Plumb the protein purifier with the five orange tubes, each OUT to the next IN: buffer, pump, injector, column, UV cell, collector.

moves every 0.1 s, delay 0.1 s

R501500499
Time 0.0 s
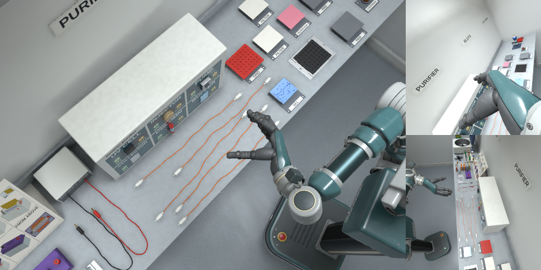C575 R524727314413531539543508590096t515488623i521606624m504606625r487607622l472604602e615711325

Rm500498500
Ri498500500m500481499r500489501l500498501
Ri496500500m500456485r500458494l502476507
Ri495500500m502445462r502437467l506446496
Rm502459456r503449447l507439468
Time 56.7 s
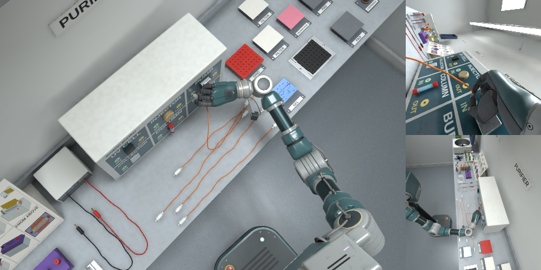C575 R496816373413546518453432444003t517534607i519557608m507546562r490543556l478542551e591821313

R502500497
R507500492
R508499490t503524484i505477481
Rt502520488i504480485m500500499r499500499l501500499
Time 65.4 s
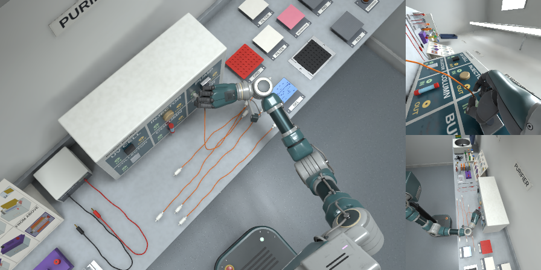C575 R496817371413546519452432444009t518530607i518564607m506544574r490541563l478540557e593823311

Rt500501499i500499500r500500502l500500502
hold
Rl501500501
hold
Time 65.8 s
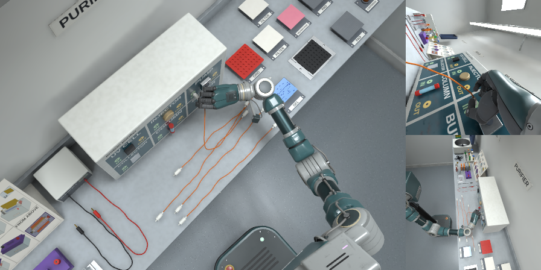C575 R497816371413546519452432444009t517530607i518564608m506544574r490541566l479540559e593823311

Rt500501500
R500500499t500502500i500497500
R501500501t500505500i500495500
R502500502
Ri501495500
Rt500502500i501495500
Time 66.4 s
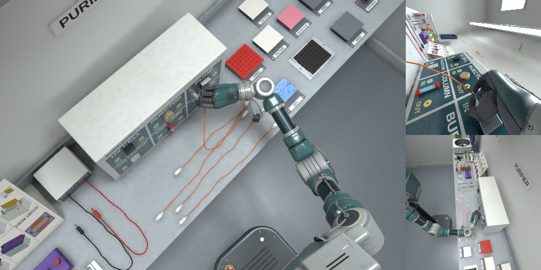C575 R498817372413546518452432444003t517533607i518560608m506544574r490541566l479540559e593823311

R500499499t500502500i501495500
Rt500502500i500495500
Rt500503500i500495500
Rt500503500i500499500
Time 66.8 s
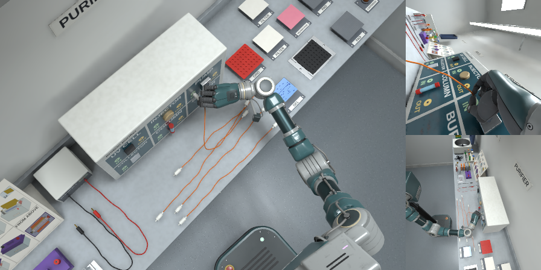C575 R498817372413546518452432444000t517536607i519554608m506544574r490541566l479540559e593823312

Rt500499499i500499499
Rt501503497i501495497m500500499
Rt500504497i501494497m500500497r500500498l500500498
Rr500500497
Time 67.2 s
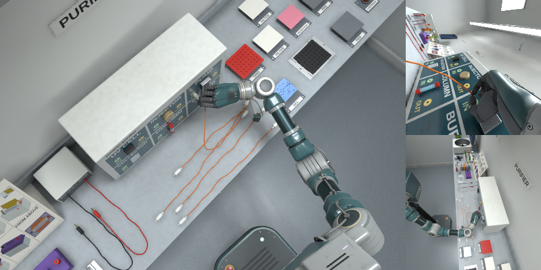C575 R498817372413546518452432444000t518536606i519553608m506544574r490541566l479540559e593823312

Ri501494497m500500497l500500497
R498498498t501506497m500500497r499500497
R496497498i502493496l500500498
R494497500t501507497i502492496
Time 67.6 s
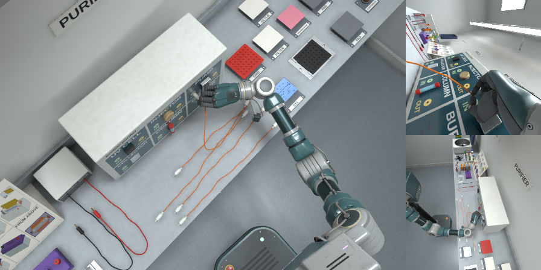C575 R498817372413546518452432444000t518536606i519552608m506544570r490540562l479540556e593823312

R492498503t500508496i501492495r500501499
hold
R495499502t499509496i499491494m500500499
hold
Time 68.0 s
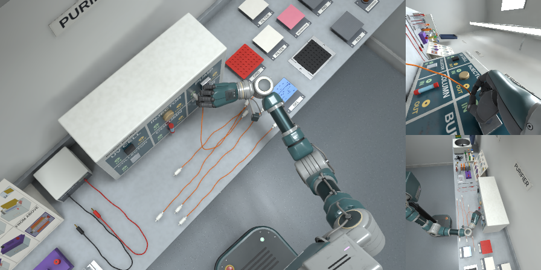C575 R497816372413546518452432444000t519537605i519552608m506544569r490541561l479540555e592822312

Rt500510496i502490494r500500499l500501499
hold
Rt501509496i500488492m500500499
Rt501509496r500501499l501500499
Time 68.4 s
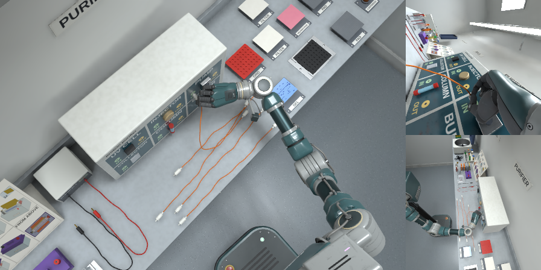C575 R496816373413546519452432444000t518540604i519550607m506544568r490541560l478541555e591822313

Rt501510496i502490494m500501498
Rt501510495r500501499
Rt501509496
Rt501508496i501492495m500500501
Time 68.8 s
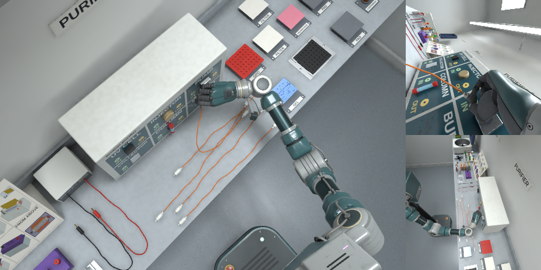C575 R495816373413546518452432444000t518540605i520550607m506544566r490542559l479541554e591822313

Rt501509495i501491494
Rt501510495i501491494
Ri501490493
Rt501511494m500500499
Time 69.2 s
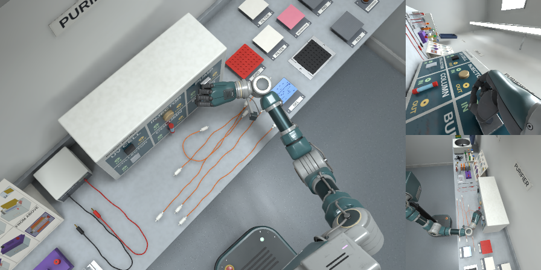C575 R495816373413546518452432444000t518540605i521550607m506544567r490542559l479540554e591822313

Ri502489492
Ri502489492r500500499l500500499
Rt501506496i501494495m500500497r500501497l500501498
Rt501501499i501499498
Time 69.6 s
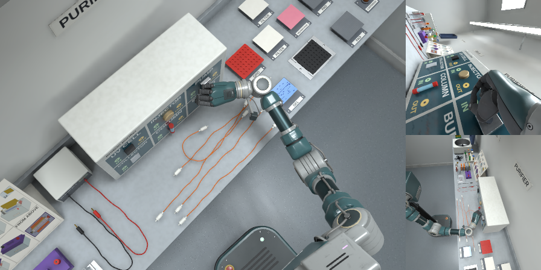C575 R495816373413546518452432444000t517540605i519550607m507544566r490542559l479541553e591822313

Rt500499500i500500499m500501498l500501498
Rt500499500i499500500m500500501r500500501l500500501
Rm500499503r500499502l500499502
Rm500499503r500499503
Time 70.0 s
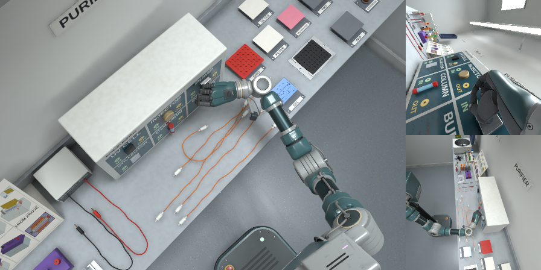C575 R495816373413546518452432444000t517539605i520551607m506545564r490543557l478541552e591822313

Rm500500503l501499502
Rt501505497i501495496m500500502r500499502
Rt502512493i503489492m500500501r500500501
Ri502489492m500500497r499501497l500501498
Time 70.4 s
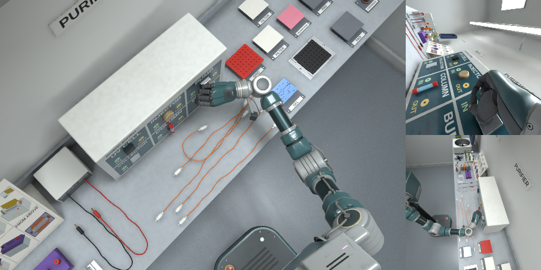C575 R495816373413546518452432444000t517540604i520550607m506544568r490541560l479540554e591822313

Rt501506497i501494496r499501497
Rt501501500i501499499
Rt500499500i500501500m500501497r500501498l500501498
Ri500501500m500501500r500501500l501500500
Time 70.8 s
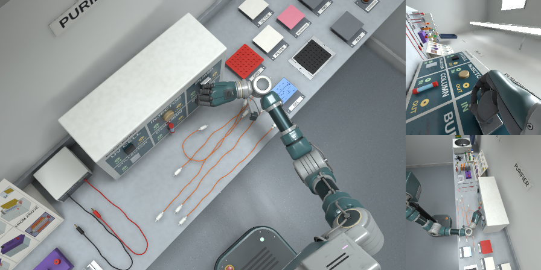C575 R495816373413546518452432444000t517540604i520551607m507544564r490542557l478541552e591822313

Rm500500502r500500501l501499501
Ri501498499m500499504r500499503l501499503
Rt502508496i502492495l500499502
Rt503515491i503486490m500500501
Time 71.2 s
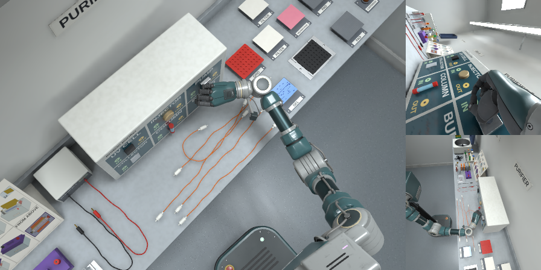C575 R495816373413546518452432444000t517539604i520551607m507544566r490542559l479541554e591822313

Rt503514492m500500497r500501497l500501498
Rt501509495i502492495r500501497l500501498
Rt501503498i501497498m500500497l500501498
Rt500498501i500501501m500500497r500501498l500501498
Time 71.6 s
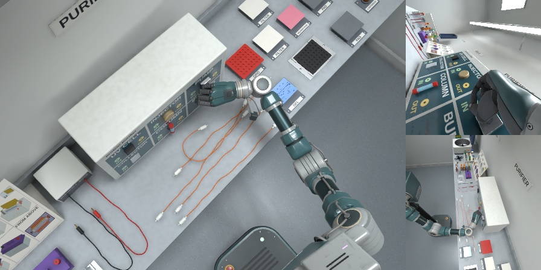C575 R495816373413546518452432444000t517540604i520550606m507544564r490543557l478541552e591822313

Ri500502501m500501499
Rm500500502r500499501l501500501
Ri501500500m500500504r500498503l501499503
Rt502508496i502492495m500500504r500499504
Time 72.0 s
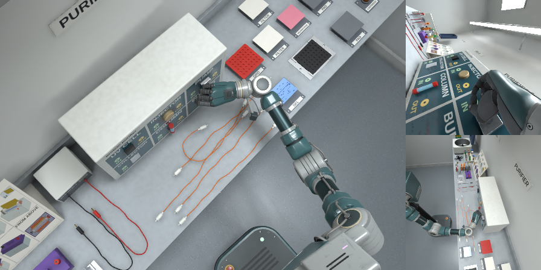C575 R495816373413546518452432444000t517538605i520552607m507544564r490543557l478542552e591822313

Rt503515491i503486490m500500501r500500501
Rt503516490i504486489m500500498r500501499l500500499
Rt502512493i503489492m500500497r500501497l500501498
Rt502507496i502493496m500500497
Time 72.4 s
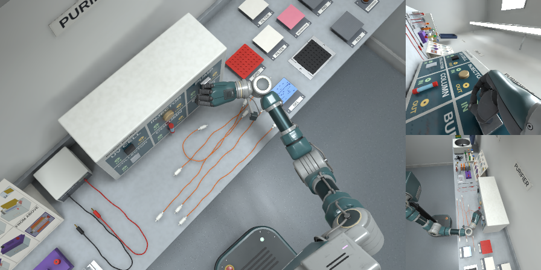C575 R495816373413546518452432444000t517540605i519551607m507544565r490542558l478541553e591822313

Rt501502499i501497499m500500497r500501498l500501498
Rt500499500i501500500m500501498r499501498l500501498
Rm500501501r499500500l500499500
Rm500500504r500499502l501499502
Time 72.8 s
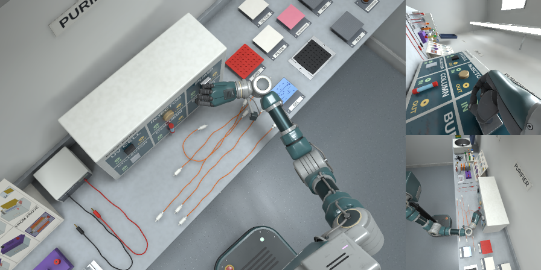C575 R495816373413546518452432444000t517539605i520551607m507545562r490543555l478543550e591822313

Rt501501499i500499499m500499505r500498504l501498503
Rt502508496i501493495r500500502l500500501
R506495498t501506497i501495496m500499503r500500502l500500502
R514490498t500497501i500506500m500499503r500500502l500500502
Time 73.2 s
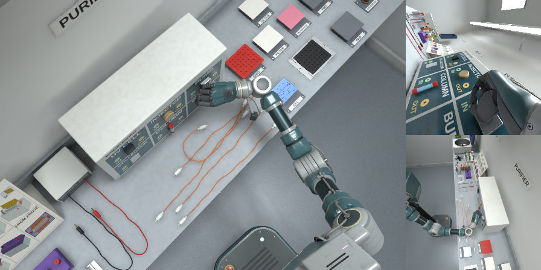C575 R495816373413546518452432444000t518539604i519551606m507544567r490542559l478541553e592822313

R526486490t499489501i498516501m499500506r500497504l501497504
R537486477500501500500t499486503i497518502m499500506r500498504l500499503
R537483470499508496500t500489503r500498504l500500503
R528476469499517491500t500495501i499505501m500500502r500500502l500500503
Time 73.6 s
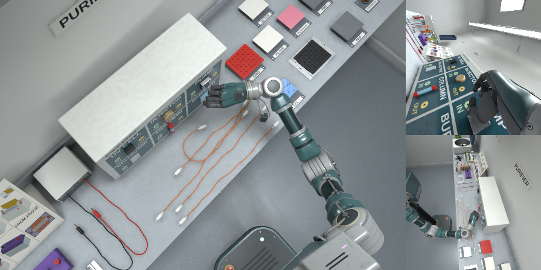C575 R506811369413546519452432444008t517530606i519564607m506543572r490540562l478539556e601825309

R513470476499523489500i499501500r500500502l501500502
R499470485499525489500t500500499
R491475491499524489500i500499500r500501501l501500501e503494508
R490481494499524489500t500501500i500499500e482502504
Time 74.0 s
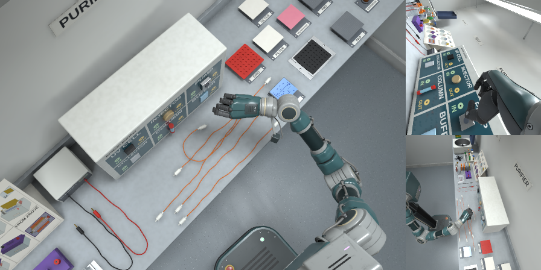C575 R513800359434560545425442468015t517526606i517569608m506543574r490540565l479539559e617825305

R491490495498525489500e467508498
R491503496498527488500e459512491
R491514497499528487500
R492523498499528487500
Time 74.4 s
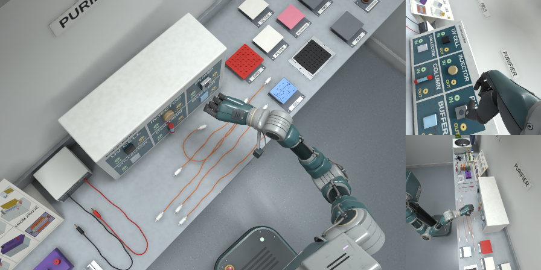C575 R510799359466571562410456501014t517526606i517568608m506543574r490540566l479539560e600830302

R492530499499528487500
R491533499499528486500e465503488
R490533499499528485500e473493505
R491533500499528486500e477486517
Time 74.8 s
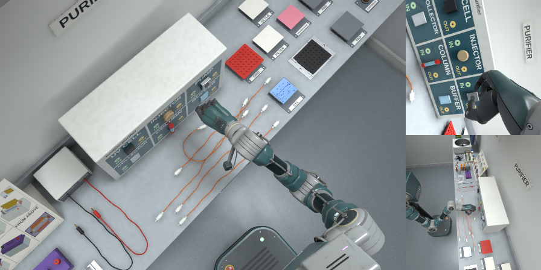C575 R508812359507575566412474540014t517526606i517568608m506543574r490540566l479539560e586831298

R492532501499528487500e475482521
R493532502499528487500e467483513
R492535502499528487500e460486499
R491543501498526487500
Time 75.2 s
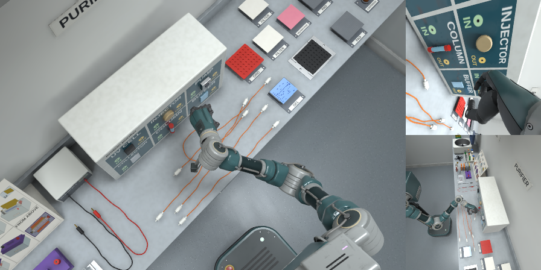C575 R506826360547571552433491574014t517526606i517568608m506543574r490540566l479539560e572824303

R492550502499522489500
R495553503500513493500
R497549503500505497500
R499538502
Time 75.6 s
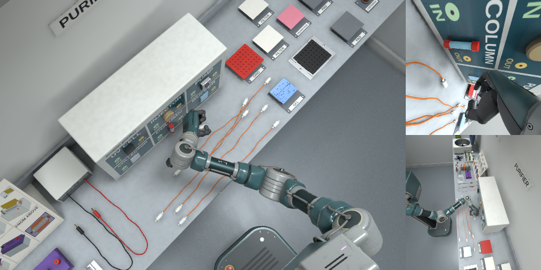C575 R503847361569564535455500589014t517526606i517568608m506543574r490540566l479539560e560821298

R500525501
R500512499
hold
hold
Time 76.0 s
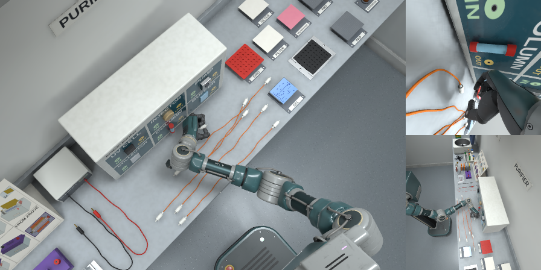C575 R503856362569564535455500589014t517526606i517568608m506543574r490540566l479539560e560822296

hold
R498507500499500502500
R495515500499500503500
R494518500499500503500e494495503
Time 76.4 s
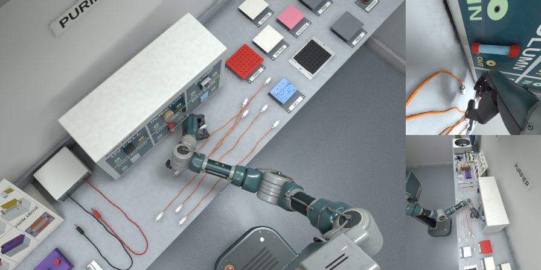C575 R502860362567566534455500589014t517526606i517568608m506543574r490540566l479539560e559822296

R496517500499501502500e495493507
R498514500e496495504
R500511499500500501500e497498500
hold
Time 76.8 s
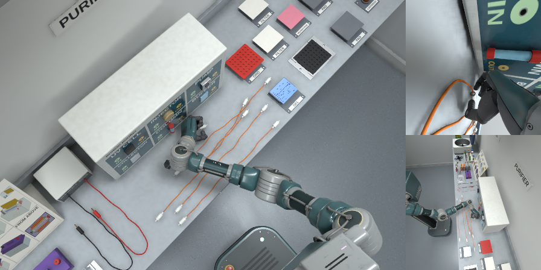C575 R500866362566567533456500590014t517526606i517568608m506543574r490540566l479539560e558820297

R500502498
hold
hold
Rt501502500i500497500
Rt501504500i501495500
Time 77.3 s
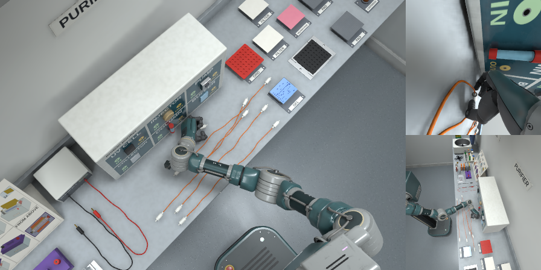C575 R500866362566568533456499590014t517527606i517568608m506543574r490540566l479539560e558820297

hold
Rt501503500i501495500
Ri501495500
Rt500502500i500495500
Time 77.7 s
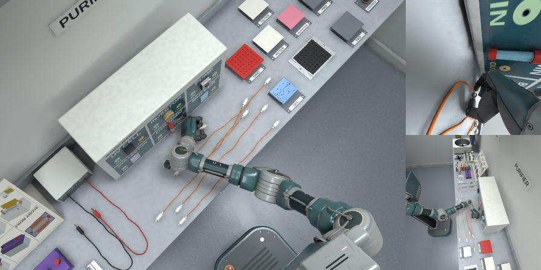C575 R500866363566568533456499590008t517530606i518564608m506543574r490540566l479539560e557820297

Rt500502500i500495500
Rt500503500i500495500
Ri501495500
R502502497t501503500i501495500
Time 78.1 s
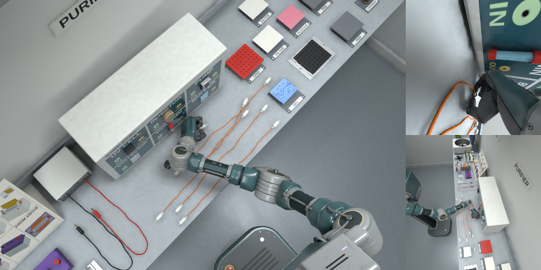C575 R500866363566568533456499590003t517533606i518560608m506543574r490540566l479539560e557820298

Rt500499499i500498499
Rt501503498i501495497m500500498r500500499l500500498
Rt501507496i501492495m500500497r500500497
Rt501508496m500500497l501500497
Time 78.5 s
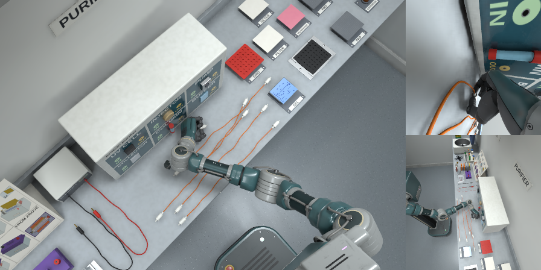C575 R500866363566568533456499590002t517534606i518559607m506543572r490540565l479539558e558820297

Rt501508496i502491496m500500497r500500497
Rm500500497r500500497l501500497
Rt501508497m500500497
Rm500500497r500500497l500500498
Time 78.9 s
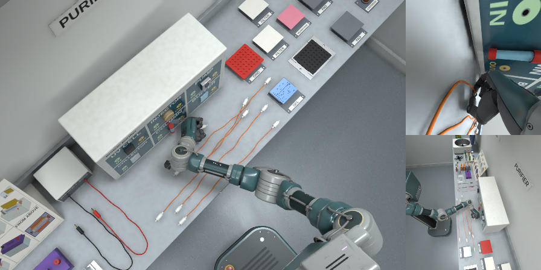C575 R500866363566568533456499590002t518534605i519559607m506543569r490540561l479539555e558820297

Rm500500497r500500497l500500498
hold
Rm500500497r500501498l500501498
hold
hold
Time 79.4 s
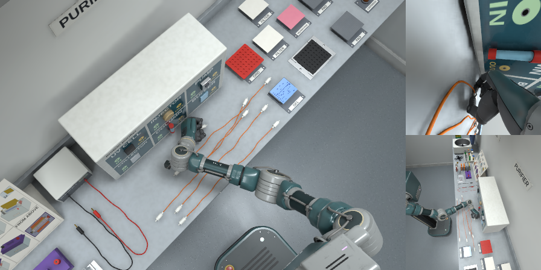C575 R500866363566568533456499590002t518534606i519559607m506543565r490540558l479540553e558820297

R501492497500499499500t502514492i503485492m500501499r499502499l500501499
R501482497499496497500t503522486i504478485
R500471497500489493500
R501467495499482489500t502520489i504481488m500501499r500501498l500501499
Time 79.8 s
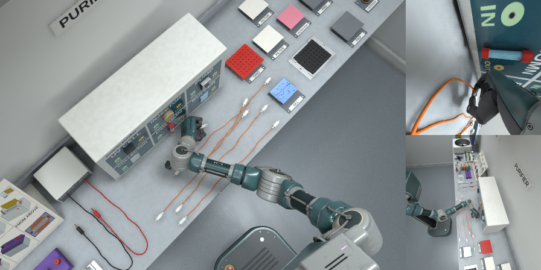C575 R500859362566565538449502586002t518534606i518558608m506544563r490542557l478541552e561821299

R504465493499478487500t501516491i503485491m500501498l500501498
R507465492499476486500t502515491r500501498l500501499
R510466489499475485500t502518490i503483489r500501500
R514466486499475485500t502520488i504481487m500500501e533499519
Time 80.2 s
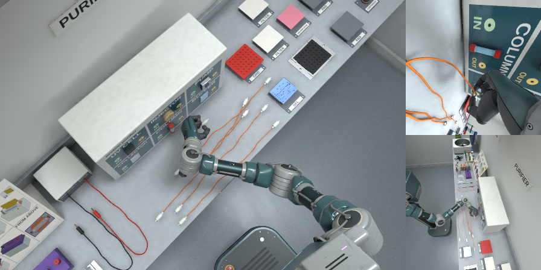C575 R502846360562554557426514566003t518534606i519558608m506545562r490543555l478542550e570823303

R518466483499475485500t503522486i505479485
R522466482499475485500t503524483i505477482
R523466481499475485500t504526482i506476481
R523466481499476484500
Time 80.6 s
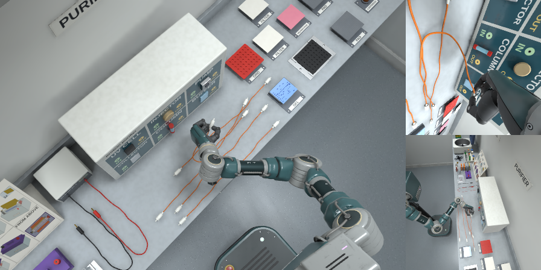C575 R511829353543541580411535530002t518534606i518558608m506545563r490544556l478543550e589822312

R521467483498476484500
R519468486498475485500
R512473494498475485500
R505479503498476485500
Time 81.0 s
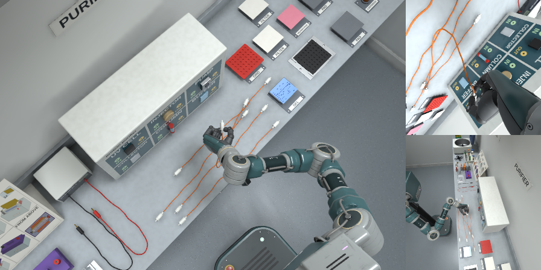C575 R519816348519535592417555496002t519534607i518558608m506545563r490544556l478543550e601815320

R494486514498476485500
R486492522499475486500
R480496530499475486500
R477500534498476486500
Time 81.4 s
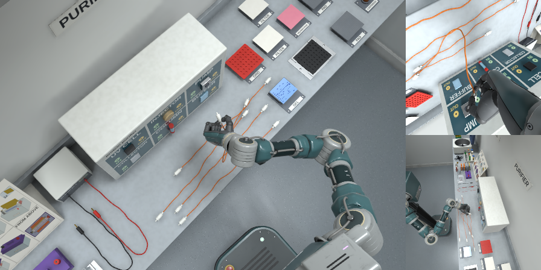C575 R512812357492535593438572468002t519534607i518558608m506545563r490544556l478543550e603805328

R474505534498482489500
R474510531499488493500
R478511523500493497500
R484510515
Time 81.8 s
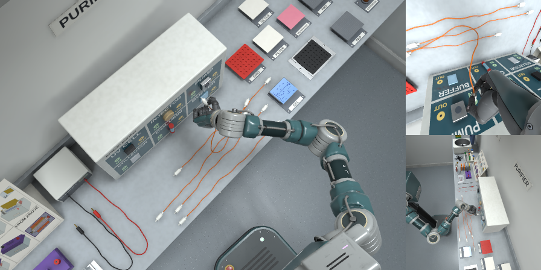C575 R501816371478539590455577456002t519534607i518558608m506545563r490544556l478543550e597800332

R492505507
Rt501522485i505479485
Rt500518488i504482488m500500498r500501499l500500499
Rt499514491i503486491
